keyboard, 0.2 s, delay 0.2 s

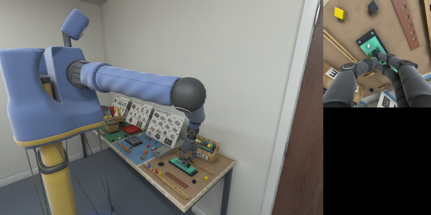R 172 646 932, -7 98 19, -99 -6 -9, 0, tips 0 -9 175, 15 11 177, -15 3 175. Base. Camera 720, 0 26 96, 100 1 0

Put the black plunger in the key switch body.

> d1 f2 s1 i1 j4
